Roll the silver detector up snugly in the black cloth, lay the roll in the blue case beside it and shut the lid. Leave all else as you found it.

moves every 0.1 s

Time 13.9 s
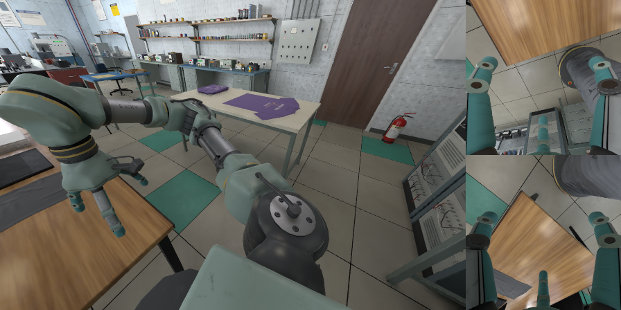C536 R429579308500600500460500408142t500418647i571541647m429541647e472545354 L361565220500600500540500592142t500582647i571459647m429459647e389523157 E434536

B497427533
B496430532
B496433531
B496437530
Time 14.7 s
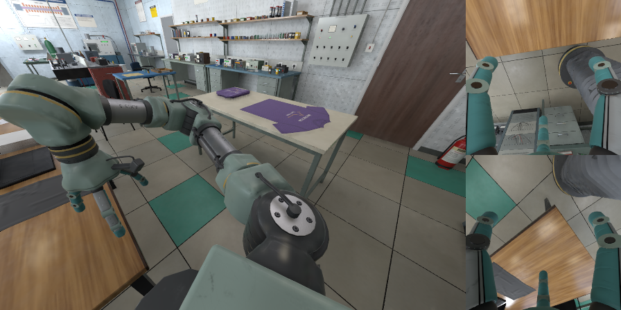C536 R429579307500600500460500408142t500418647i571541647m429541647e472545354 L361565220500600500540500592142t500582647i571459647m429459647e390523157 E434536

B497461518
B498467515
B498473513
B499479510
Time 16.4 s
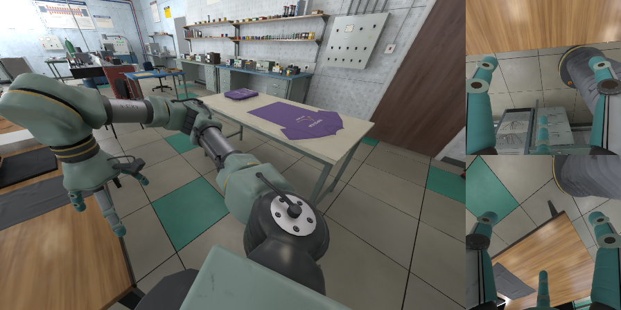C536 R430579308500600500459500409142t500418647i571541647m429541647e474545357 L361565222500600500541500591142t500582647i571459647m429459647e392523160 E435536

E557509
E592514
E622518
E641521
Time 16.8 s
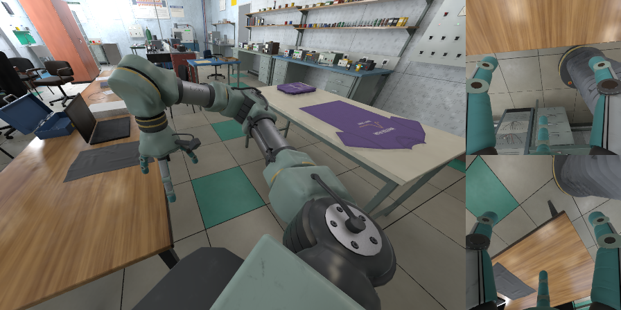C539 R457578326500600500434500425142t500418647i571541647m429541647e513544359 L366564263500600500566500575142t500582647i571459647m429459647e377522195 E452539

E646522
E638521
E615517
E582512
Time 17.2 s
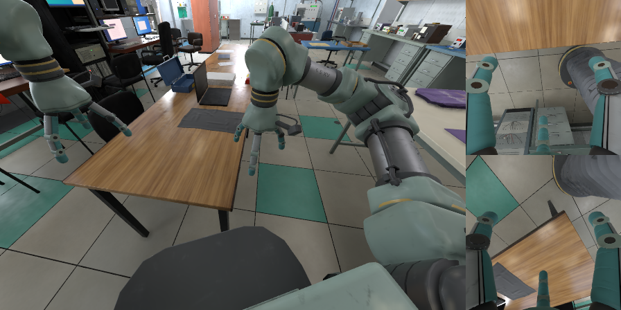C544 R523576334500600500402500478142t500418647i571541647m429541647e588542328 L412562337500600500598500522142t500582647i571459647m429459647e381520275 E488544

hold
hold
hold
hold
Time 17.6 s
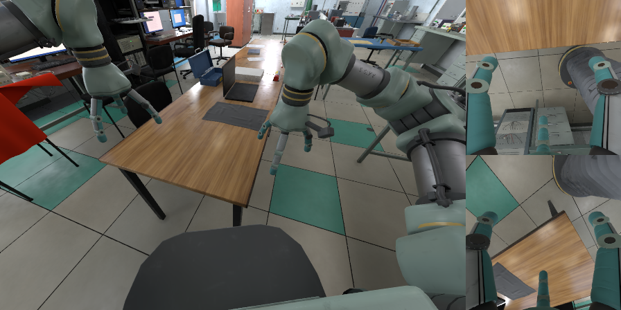C545 R534576331500600500401500489142t500418647i571541647m429541647e598541318 L425562346500600500599500511142t500582647i571459647m429459647e387520288 E494545

hold
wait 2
B500499501
B500494506
B501485514
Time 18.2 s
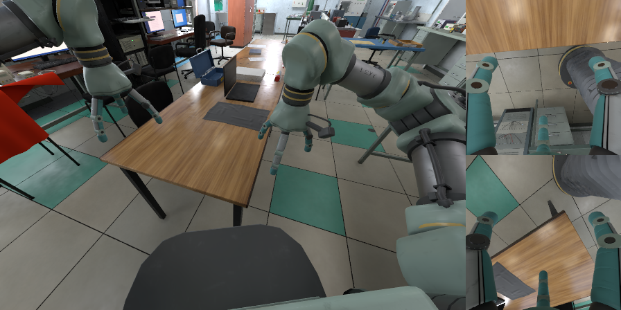C545 R535576331500600500401500489142t500418647i571541647m429541647e599541317 L425562346500600500599500511142t500582647i571459647m429459647e388520289 E494545

B502476523
B503468531
B504461538
B505453544
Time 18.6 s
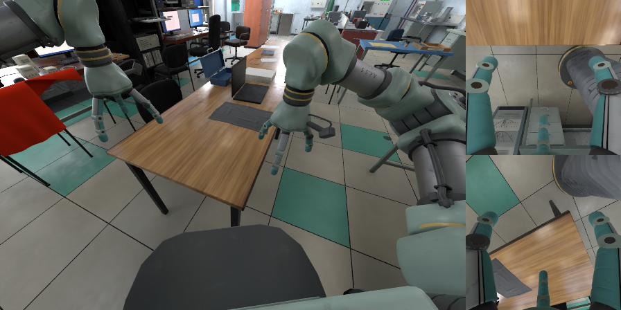C545 R535576331500600500401500489142t500418647i571541647m429541647e599541316 L425562346500600500599500511142t500582647i571459647m429459647e387520291 E494545

B506447551
B506441557
B507436562
B508432565
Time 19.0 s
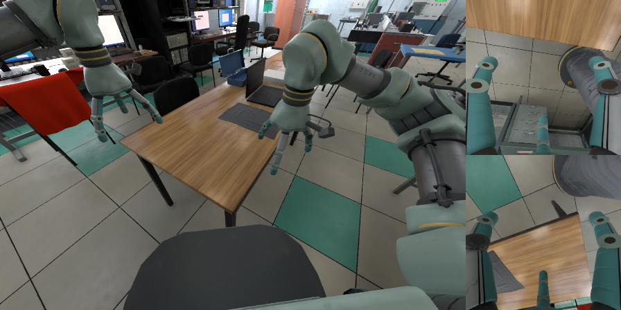C545 R535576331500600500401500489142t500418647i571541647m429541647e598541315 L425562346500600500599500511142t500582647i571459647m429459647e386520291 E494545

B509429568
B509427570
B510426572
B510425573
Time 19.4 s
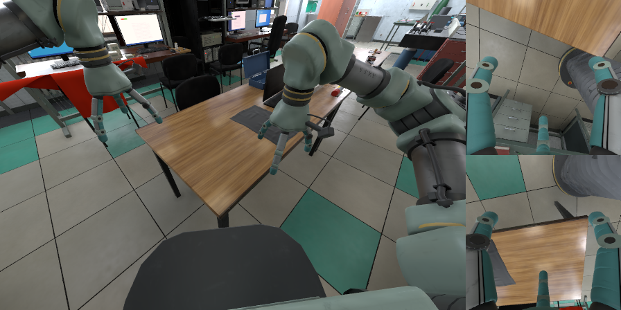C545 R534576331500600500401500489142t500418647i571541647m429541647e598541318 L425562346500600500599500511142t500582647i571459647m429459647e387520289 E494545

B510426572
B509428570
B509431567
B508434564
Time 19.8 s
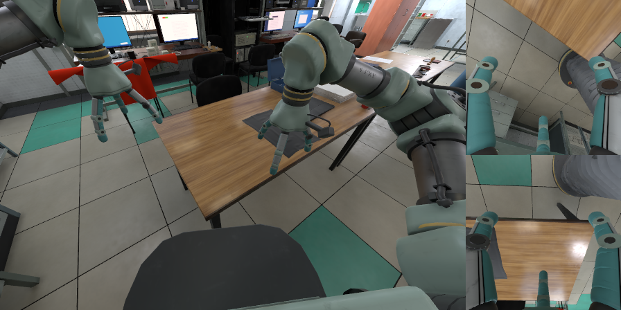C545 R534576331500600500401500489142t500418647i571541647m429541647e597541315 L425562346500600500599500511142t500582647i571459647m429459647e385520291 E494545

B507438559
B506444554
B505450548
B504457542
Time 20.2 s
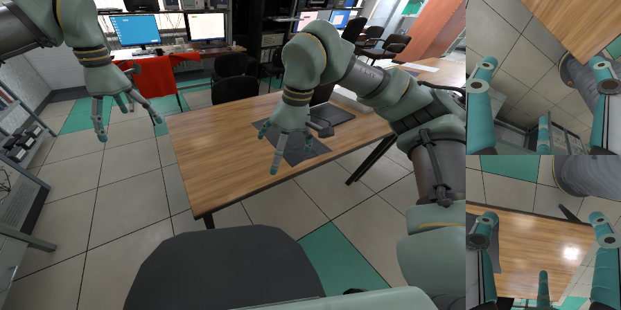C545 R534576331500600500401500489142t500418647i571541647m429541647e597541316 L425562346500600500599500511142t500582647i571459647m429459647e385520290 E494545

B503464534
B503472527
B502481519
B501489511
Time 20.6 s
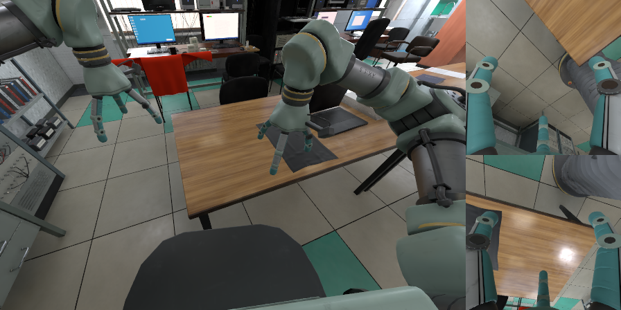C545 R534576331500600500401500489142t500418647i571541647m429541647e597541317 L424562346500600500599500511142t500582647i571459647m429459647e386520289 E494545

B500495503
B502495500
B505489500
B508481500
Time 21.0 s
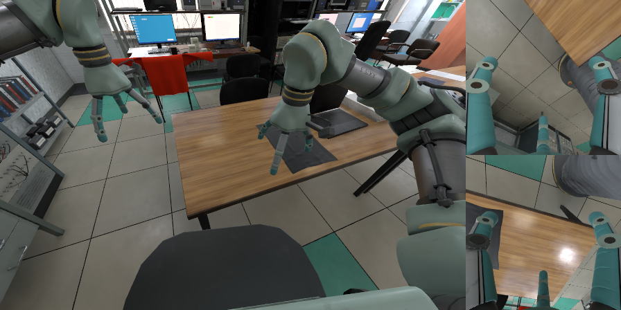C545 R535575331501600500401501489142t500418647i571541647m429541647e599541318 L425562346501600500599499511142t500582647i571459647m429459647e388520289 E494545

B510474500
B513468500
B516462500
B518456500
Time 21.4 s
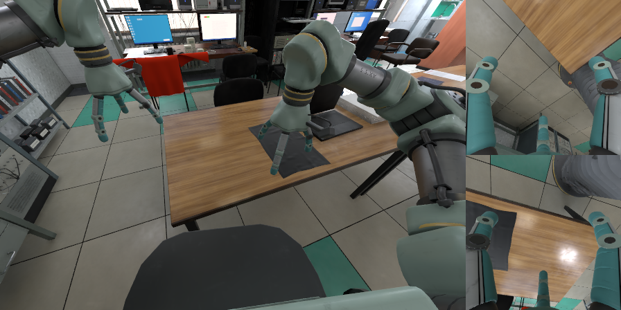C545 R535576331500600500401500489142t500418647i571541647m429541647e597541317 L425562346500600500599500511142t500582647i571459647m429459647e386520288 E494545

B520451501
B522447501
B524443500
B525438500
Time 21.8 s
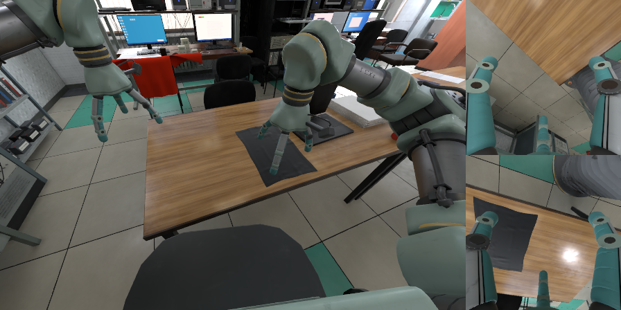C545 R535576331500600500401500489142t500418647i571541647m429541647e596541316 L425562346500600500599500511142t500582647i571459647m429459647e385520287 E494545

B526435500
B527432501
B528431500
B529429500
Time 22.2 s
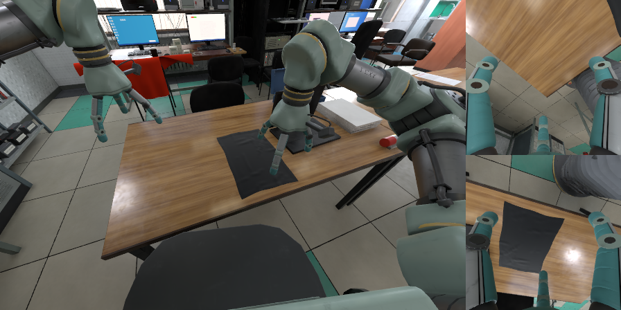C545 R534576331500600500401500489142t500418647i571541647m429541647e595541316 L425562346500600500599500511142t500582647i571459647m429459647e384520287 E494545

B529429500
B530428501
B529429501
B529431500
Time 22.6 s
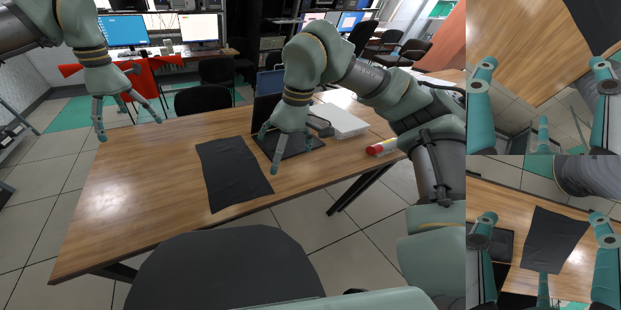C545 R534576331500600500401500489142t500418647i571541647m429541647e599541318 L425562346500600500599500511142t500582647i571459647m429459647e387520289 E494545

B527433500
B526435500
B525438501
B524442500
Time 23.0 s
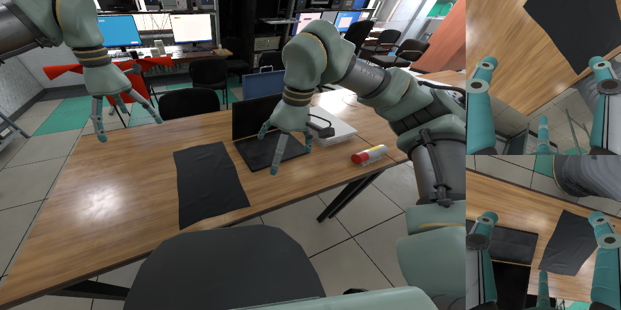C545 R534576331500600500401500489142t500418647i571541647m429541647e595541316 L425562346500600500599500511142t500582647i571459647m429459647e384520287 E494545

B522447500
B520452500
B518457501
B515463500
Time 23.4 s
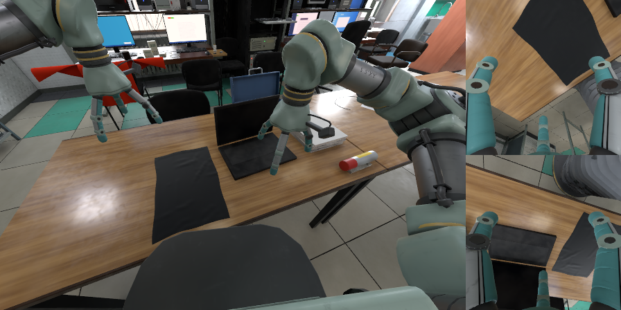C545 R534576330500600500401500489142t500418647i571541647m429541647e596541316 L425562346500600500599500511142t500582647i571459647m429459647e385520287 E494545

B512469500
B510475500
B508481500
B505488500
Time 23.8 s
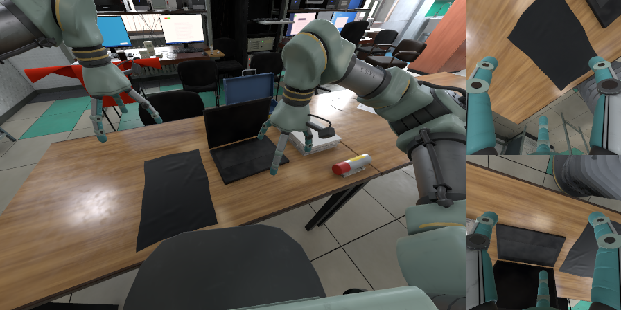C545 R534576330500600500401500489142t500418647i571541647m429541647e597541317 L424562346500600500599500511142t500582647i571459647m429459647e386520288 E494545

hold
hold
hold
hold
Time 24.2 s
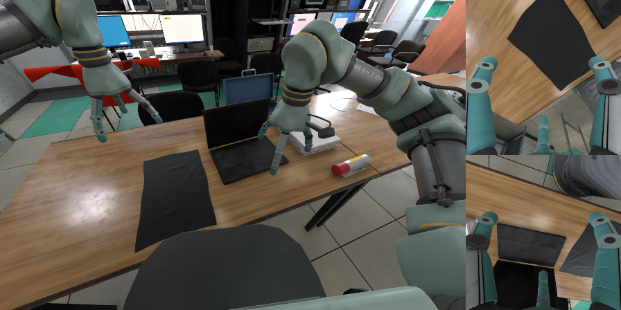C545 R534576331500600500401500489142t500418647i571541647m429541647e599541318 L425562346500600500599500511142t500582647i571459647m429459647e387520289 E494545

hold
hold
hold
hold
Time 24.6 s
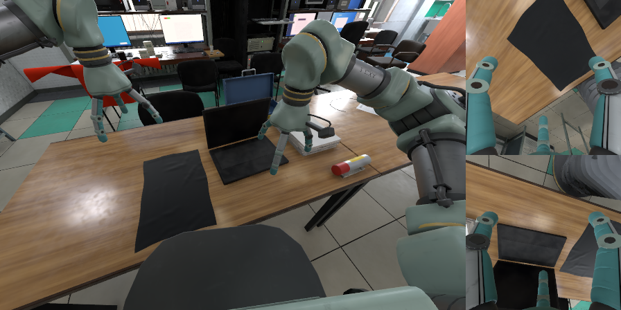C545 R534576331500600500401500489142t500418647i571541647m429541647e598541318 L425562346500600500599500511142t500582647i571459647m429459647e387520289 E494545

hold
R512503502500494500500t500504500i497498500m503498500 L497503492500494500500t500496500i496502500m504502500
R525507507500487500500t500512500i490494500m510494500 L494509485500487500500t500488500i489506500m511506500
R543513512500478500500i490494500m510494500 L490517475500479500500t500488500i490506500m510506500
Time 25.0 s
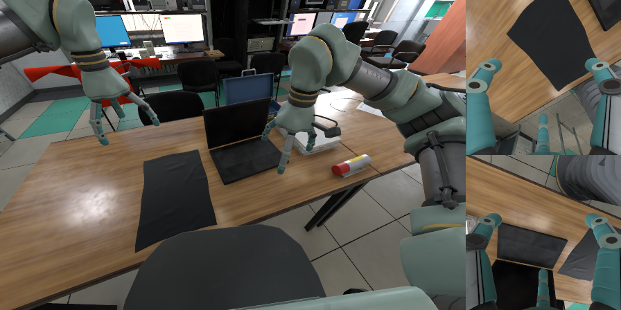C545 R540578332500600499402500480132t500426647i564537647m436537647e602542316 L424564343500600500598500520131t500574647i564463647m437463647e385521287 E494545

R553516515500472500500t500510499i491495499m509495499 L488520469500474500500t500490500i491506500m509506500
R560519516500469500500t500506500i491495500m509495500 L485523465500470500500t500494500i491506500m509506500
R561520517501468500500t500505500i490495500m510495500 L485524464500469500500t500495500i490506500m510505500
R561520518501468500500t500505500i490494500m510494500 L484524464500468500500t500495500i490505500m510505500
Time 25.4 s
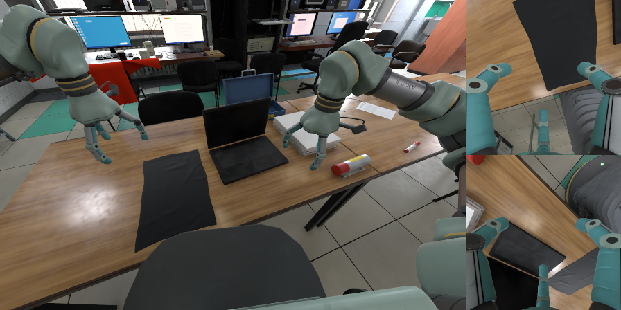C545 R560585339500600500417499445109t500435647i553531647m447531647e617543305 L418573331500600500584500554107t500565647i552470647m448470647e375529280 E494545

R560519518501467500500t500506500i491495500m509495500 L485524464500469500500t500494500i490505500m510505500
R561519518500467499500t500508500i496498500m504498500 L484524464500469500500t500493500i490505500m510506500
R561519517500467499500t500508500i497498500m503498500 L485524464500469500500t500492500i490506500m510506500
R561519517501467499500t500499500 L484524465500468500500t500491500i490506500m510506500
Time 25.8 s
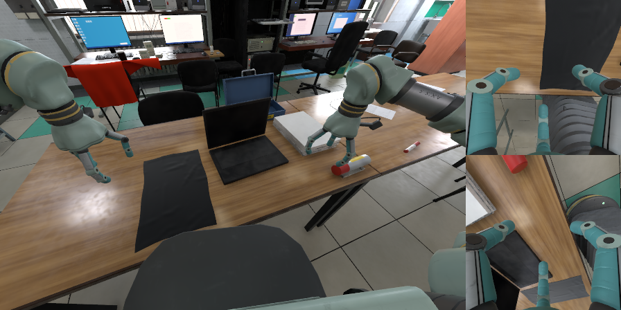C545 R582592346500600499445499416093t500444647i546527647m454527647e626544294 L413582319500600501557499582084t500556647i541476647m459476647e367538270 E494545

R560519517501467500500t500505500i487492499m513492499 L485524464499468500500t500491500i490506500m510506500
R560520518501467500500t500501500i499500500m501500500 L484524464499469500500t500491500i496503500m504503500
R560520518500468500500i501500500m499500500 L485524464500469500500t500490500i496502500m504502500
R561520518501467499500t500502500i506503500m494503500 L484524465500469500500t500492500i499501500m501501500
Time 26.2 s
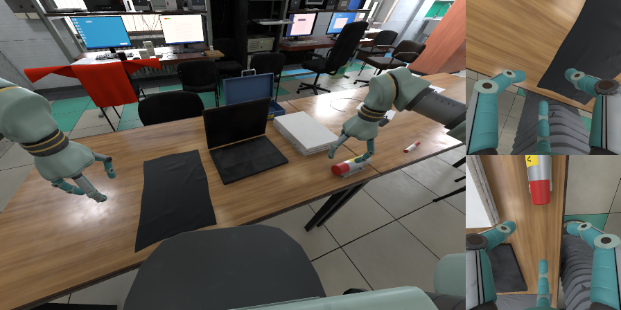C545 R601599352499600499478499403086t500445647i542525647m458525647e631546288 L408590308500600500527500596067t500546647i534480647m466480647e360545258 E494545

R561519518501467499500 L485524465500469500500t500493499i488507497m512507497
R560519517501467499500 L484524465500469499500t500497500i499501500m501501500
R558518517501468500500 L485523465500470500500t500493498i493504498m507504498
R550516515501472499500 L487520470500474500500t500498500i505497501m495497501
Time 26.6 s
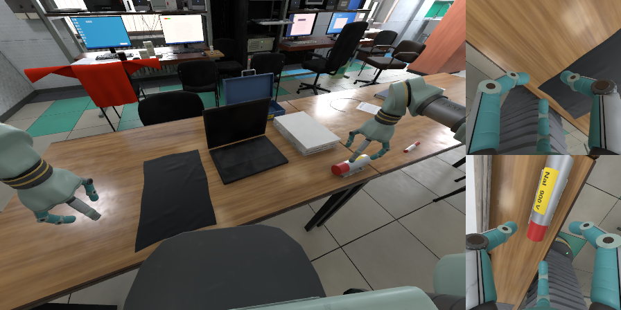C545 R626607360499600500522500402089t500447647i545526646m455526646e630548289 L402600294500600500484500599052t500537646i528484646m472484646e356551243 E494545

R540512512501478499500 L490516476500479500500
R524507507501487499500 L494509486500487500500
Li502499500m498499500
hold
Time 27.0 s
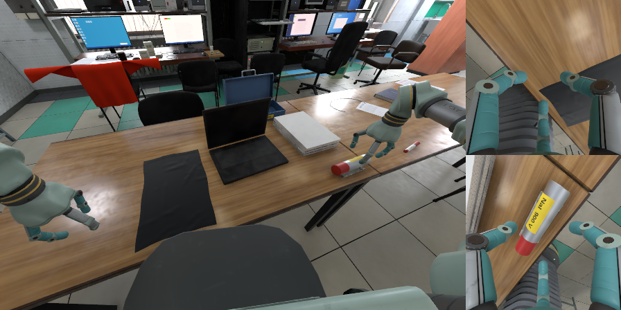C545 R634610362500600500537500407089t500447647i545526646m455526646e628549292 L400603290500600500469499595059t500538646i533481647m467481647e355552235 E494545

hold
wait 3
R499497498 L499498498
R499496498
hold
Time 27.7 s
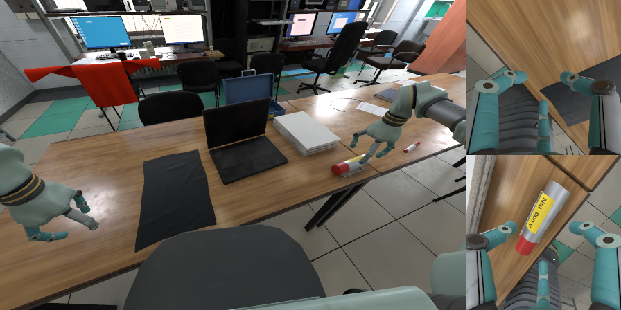C545 R634610362500600500537500407089t500447647i545526646m455526646e629549291 L399603289500600500469500595059t500538646i533481646m467481646e355552235 E494545

hold
hold
R498515498
R497531498
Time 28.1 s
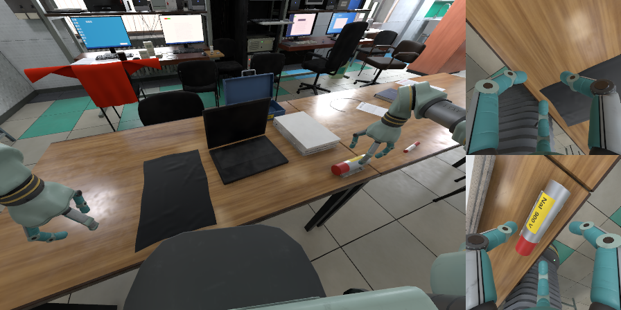C545 R633612362500600501537500407089t500447647i546526646m455526646e629549291 L399603289500600500469500595059t500538646i533481646m467481646e355552235 E494545

R497544497
R499543499
R499535499500500500500
R500524499
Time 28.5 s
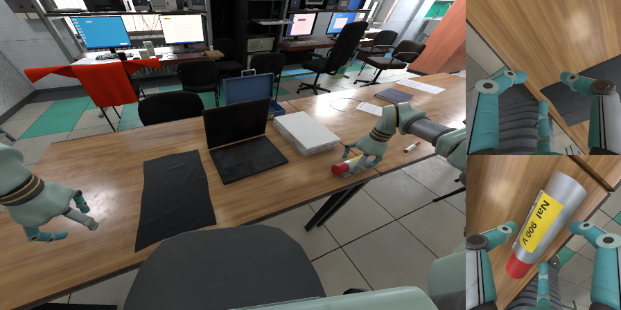C545 R633626362500600500537500407089t500447647i546526646m455526646e628556292 L399603289500600500469500595059t500538646i533481646m467481646e355552235 E494545

R499511499
hold
R499499499
Rt500504500i496498500m504498500
Rt500512500i489494500m511494500
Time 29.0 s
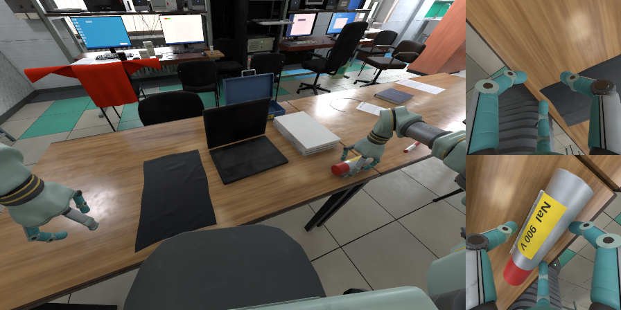C545 R633629362500600500537500407089t500447647i545526646m455526646e628557292 L399603289500600500469500595059t500538646i533481646m467481646e355552235 E494545

Rt500512500
Rt500512500i489494500m510494500
Rt500512500i490494500m510494500
Rt500499500i490494500m510494500
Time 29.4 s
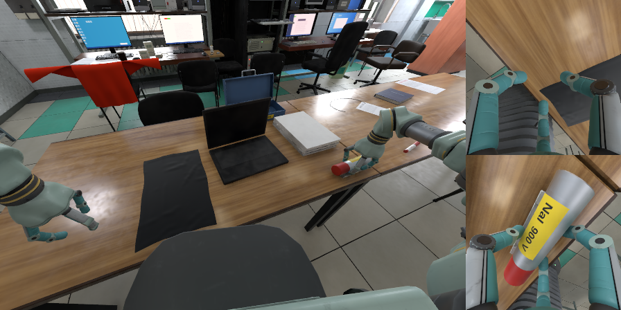C545 R633629362500600500537500407065t500459647i534520647m465520647e628557292 L399603289500600500469500595059t500538646i533481646m467481646e355552235 E494545

Ri490493500m510493500
Rt500510497i492494497m507494497
Rt500520495i486490493m514490493
Rt500527492i479487489m521487489
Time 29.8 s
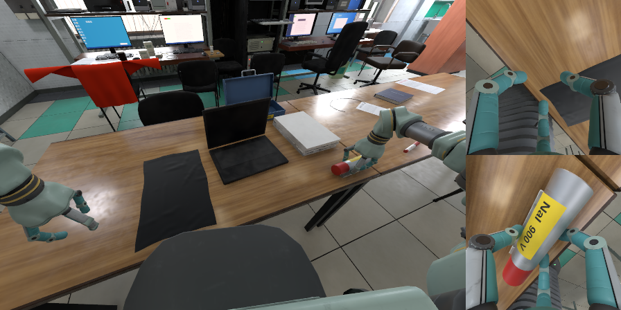C545 R633629362500600500537500407053t500459647i525517646m474517646e628557292 L399603289500600500469500595059t500538646i533481646m467481646e355552235 E494545

Ri482486490m519487490
Ri486486492m514487492
Ri490486494m509487495
Ri491486494m508486495
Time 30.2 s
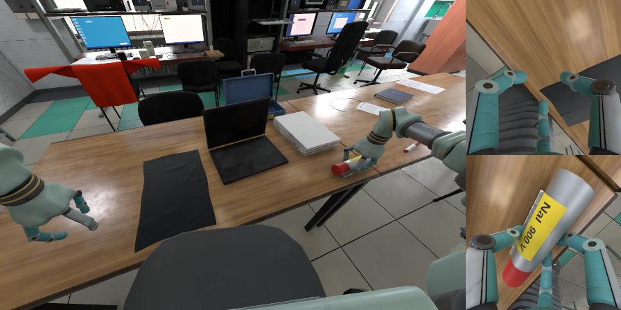C545 R633630362500600500537500407044t500460647i518518643m483518643e628557292 L399603289500600500469500595059t500538646i533481646m467481646e355552235 E494545

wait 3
Ri492485494m507485494
R499496499
hold
hold
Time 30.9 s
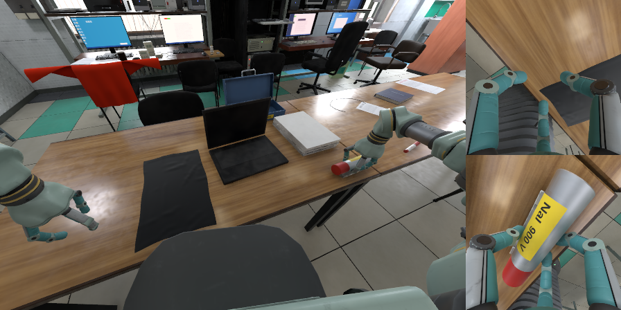C545 R633629362500600500537500407044t500460647i518518643m482517643e628557292 L399603289500600500469500595059t500538646i533481646m467481646e355552235 E494545

hold
R494480498i492484495m506484495
R487464496
R476455495i493483494
R465460492
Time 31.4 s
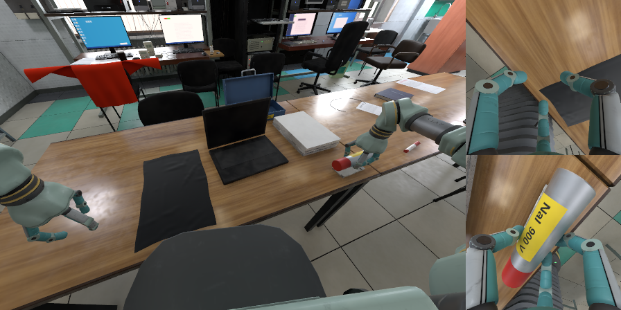C545 R629621361500600500537500407041t500460647i515516643m484516643e629553290 L399603289499600500469500595059t500538646i533481646m467481646e355552235 E494545

R448474490i497484495m504485495
R434486487500501500500i493489495m507489495
R425495485
R422497485
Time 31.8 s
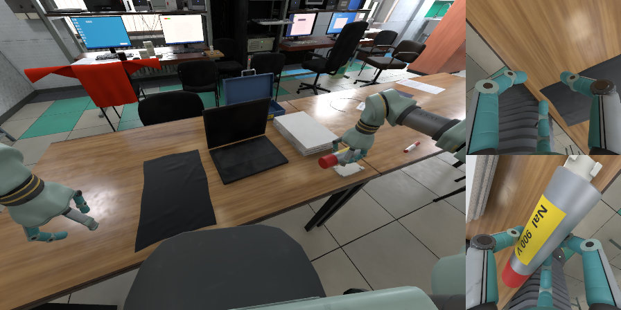C545 R608614357501600500536500407038t500462646i514515642m486516642e630551290 L399603289500600500469500595059t500538646i533481646m467481646e355552235 E494545

R421498485500501501500
R421498485
R421498484
R421498484500501501500e473502532
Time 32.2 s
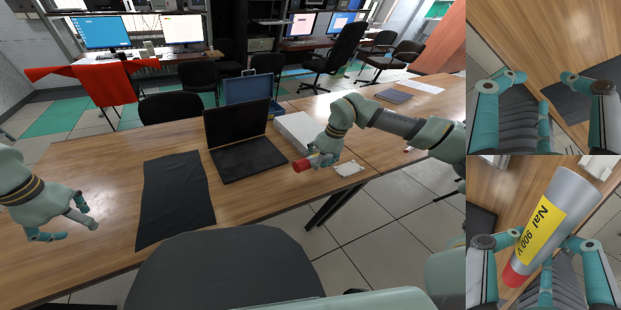C545 R580615352501600500535500406038t500462646i514516642m486516642e624552297 L399603289500600500469500595059t500538646i533481646m467481646e355552235 E494545

R421498484e467501535
R422498484500501500500
R422498485500501500500
R422498485
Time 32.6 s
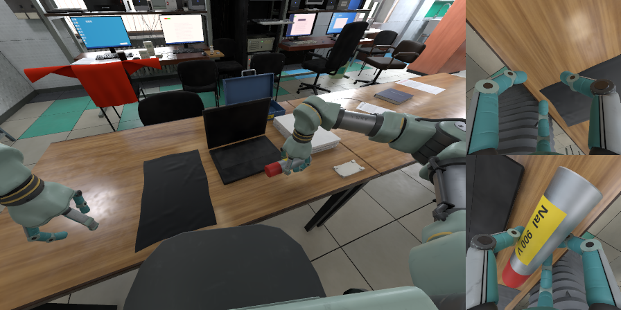C545 R555615347501600500534500406038t500462646i514516642m486516642e611553310 L399603289500600500469500595059t500538646i533481646m467481646e355552235 E494545

R422498485500501501500
R422497484500501501500
R423498484
R423498484500501501500
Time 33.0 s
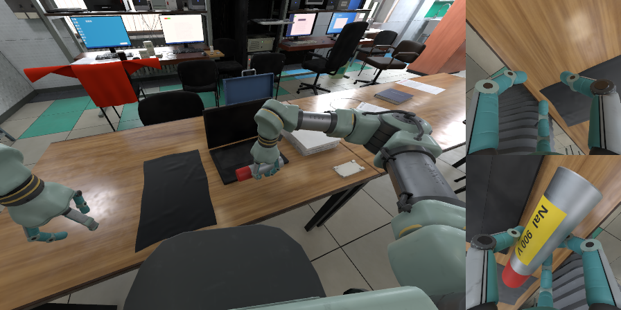C545 R523615341501600500533500406038t500462646i514516642m486516642e591555322 L400603289500600500469500595059t500538646i533481646m467481646e355552235 E494545

R423498485
R422498485500501501500
R423498485
R423498484501501500500
